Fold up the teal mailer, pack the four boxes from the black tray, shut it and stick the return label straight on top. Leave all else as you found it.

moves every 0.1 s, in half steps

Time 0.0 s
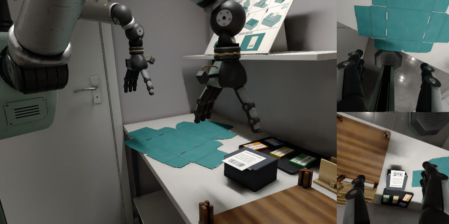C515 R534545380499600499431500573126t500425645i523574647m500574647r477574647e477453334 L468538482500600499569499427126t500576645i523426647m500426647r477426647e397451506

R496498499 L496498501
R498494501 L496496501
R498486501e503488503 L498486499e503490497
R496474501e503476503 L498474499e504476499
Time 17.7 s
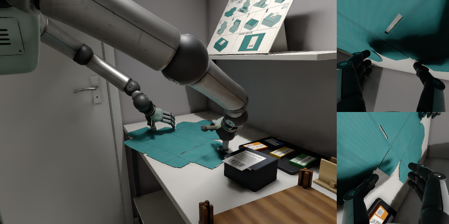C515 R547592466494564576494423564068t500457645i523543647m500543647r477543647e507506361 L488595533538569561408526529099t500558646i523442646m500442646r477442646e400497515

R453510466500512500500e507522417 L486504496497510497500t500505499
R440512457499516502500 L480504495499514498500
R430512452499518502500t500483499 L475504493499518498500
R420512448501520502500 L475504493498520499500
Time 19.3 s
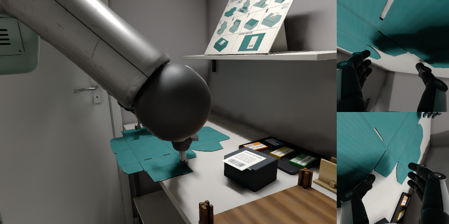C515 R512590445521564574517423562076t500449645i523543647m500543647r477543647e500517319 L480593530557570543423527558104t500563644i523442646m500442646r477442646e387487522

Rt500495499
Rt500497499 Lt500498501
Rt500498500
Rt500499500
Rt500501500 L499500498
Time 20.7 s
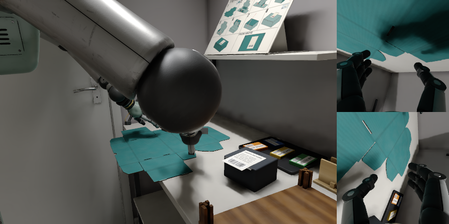C515 R519581444513554583510416553070t500455645i523543647m500543647r477543647e502513314 L471586517555575536428521566100t500560645i523442646m500442646r477442646e380481524

R534490496530478497500 L443500421497524520500
R532494497530478497500 L445502420497524520500e488486503
R532492495529476498500 L445504418496526522500
R530492495529476498500 L446504422496524522500e487504500
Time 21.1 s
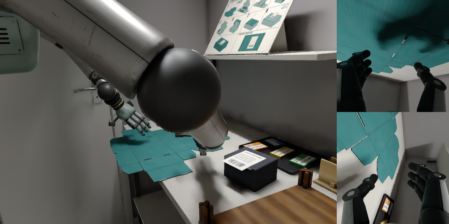C515 R526579443498534594501406534070t500455645i523543647m500543647r477543647e502513314 L459587499549584524440512579100t500560645i523442646m500442646r477442646e376478524

R530492497529478498500 L444504423495524520500
R522492498523482500500 L443504421497524520500
R510494497512490499500 L445502420497524520500
L449514425497522520500
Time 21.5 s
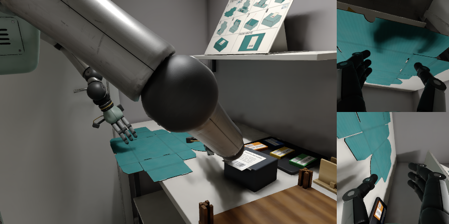C515 R530578443488521597497402521070t500455645i523543647m500543647r477543647e503515320 L448588484541590515452507587100t500560645i523442646m500442646r477442646e375480524

L456534434497520518500
L468542453498514513500e534524494
L485536477e528516496
L496528495498502501500
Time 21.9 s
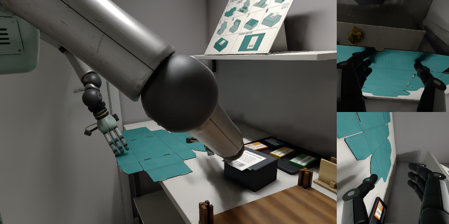C515 R530578443488521597497402521070t500455645i523543647m500543647r477543647e503515320 L441596474533594510461504592100t500560645i523442646m500442646r477442646e381484523

L498522499
L496522499500500500500
L498526499
L502526499e500522494
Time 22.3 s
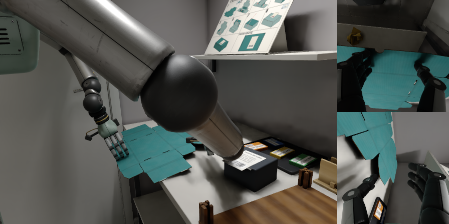C515 R530578443488521597497402521070t500455645i523543647m500543647r477543647e503515320 L441602474533594510461504592100t500560645i523441646m500442646r477442646e382487522

L502524499e496524493
R497504511502498501500 L501518502e496516495
R496518535507494502500 L500508500e499506498
R490522557507490502500
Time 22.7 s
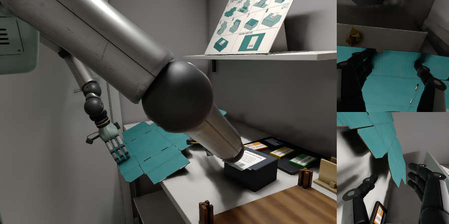C515 R530581448485518597498402518070t500455645i523543647m500543647r477543647e502517325 L441605474533594510461504592101t500560645i523441646m500442646r477442646e381491521

R480512575506486500500 L500500500
R470502584504486499500
R465498587504488501500
R469496572502492501500 L504484501501500496500
